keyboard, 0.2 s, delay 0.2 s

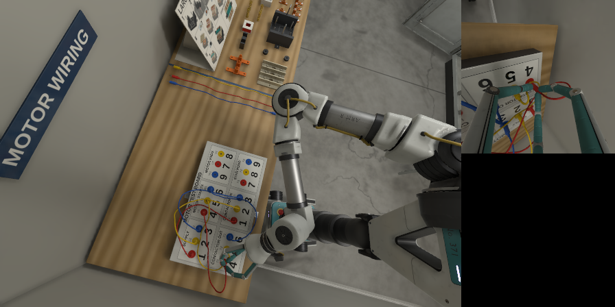R 74 766 -197, -51 73 -45, -57 -68 -46, 11, tips 0 -19 199, 8 3 197, -6 3 196. Base. Camera 847, 11 96 24, 99 -12 0

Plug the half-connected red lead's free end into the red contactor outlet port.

> d3 f10 w2 i1 l1 x1
